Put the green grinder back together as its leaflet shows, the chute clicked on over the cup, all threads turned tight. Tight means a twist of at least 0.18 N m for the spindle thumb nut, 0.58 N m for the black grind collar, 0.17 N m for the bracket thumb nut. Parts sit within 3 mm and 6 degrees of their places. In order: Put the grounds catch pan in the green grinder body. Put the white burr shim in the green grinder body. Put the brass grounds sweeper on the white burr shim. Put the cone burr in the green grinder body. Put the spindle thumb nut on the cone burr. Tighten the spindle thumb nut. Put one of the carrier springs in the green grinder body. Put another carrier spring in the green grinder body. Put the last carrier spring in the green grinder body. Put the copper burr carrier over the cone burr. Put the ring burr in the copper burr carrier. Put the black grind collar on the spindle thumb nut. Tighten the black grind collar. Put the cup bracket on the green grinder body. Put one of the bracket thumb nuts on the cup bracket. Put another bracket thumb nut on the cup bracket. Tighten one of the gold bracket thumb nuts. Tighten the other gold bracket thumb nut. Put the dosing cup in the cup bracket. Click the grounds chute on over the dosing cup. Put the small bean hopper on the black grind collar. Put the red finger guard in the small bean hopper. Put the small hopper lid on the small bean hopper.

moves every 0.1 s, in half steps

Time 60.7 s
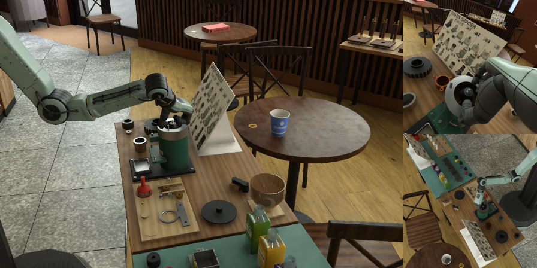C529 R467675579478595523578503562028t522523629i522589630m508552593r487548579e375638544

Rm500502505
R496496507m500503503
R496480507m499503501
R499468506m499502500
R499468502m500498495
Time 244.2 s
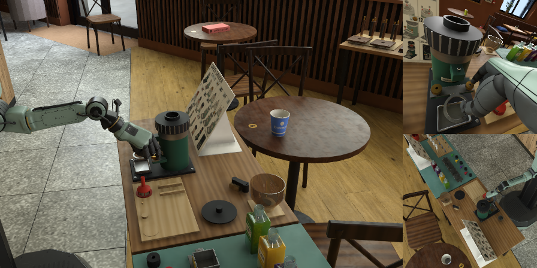C529 R441698566512595529593499464031t519527648i517603651m507553590r487548580e319646544

Ri507451490
Ri508450488
hold
hold
hold
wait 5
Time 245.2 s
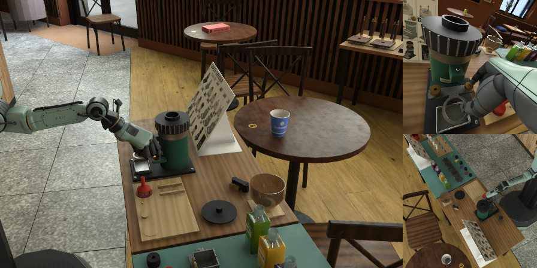C529 R442698565513595529593499464029t519527648i518600651m507553590r487548580e319646544

Ri506452488
hold
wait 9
R468506507
R466506506
R464508507
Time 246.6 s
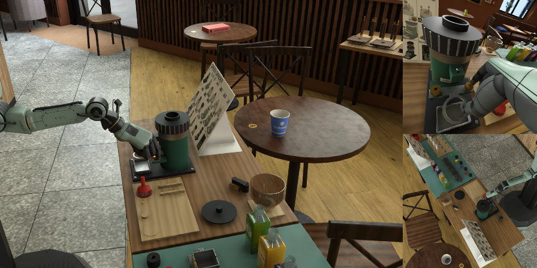C529 R442698565513595529593499464030t519527648i518601650m507553590r487548580e318646544

R462508506
R462508506
hold
hold
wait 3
R487506499
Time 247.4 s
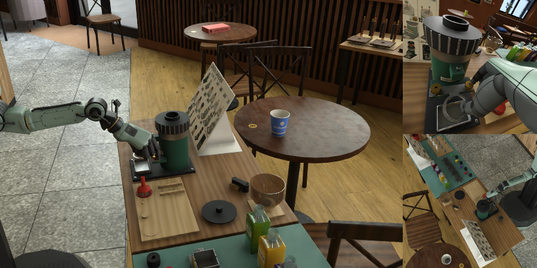C529 R441698565513595529593498464031t519527648i517603650m507553590r487548580e317646544

R504506493
R513504494
R522500501
R519498504t495507499
R509494508t493510499i504475491
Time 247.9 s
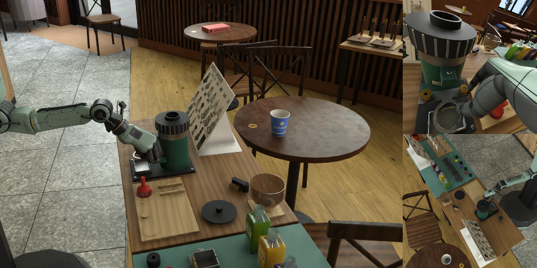C529 R446699561511595529593501462025t526519650i521574648m508552589r487548580e324646545

R501486510t491513499i503480493
R495480509t490515498i502483494
R492476509t489517497i502485495
R488484509t498504499i501489496
R492486509t503497501i501491497
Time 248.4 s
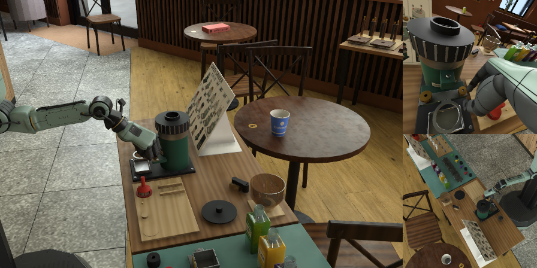C529 R445696561511595529593500463010t515534648i521573648m508553589r487548580e323646545

R495490509t504494501i500492497
Ri497513504
Ri497519505
R502500497i497518504
hold
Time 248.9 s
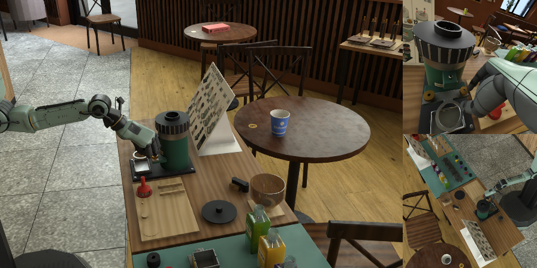C529 R444695562511595529593500464019t519528649i520580649m508553590r487548580e323646545

hold
R488486500
R477476500498502499500
R468486512489508496500
R462498526482514492500
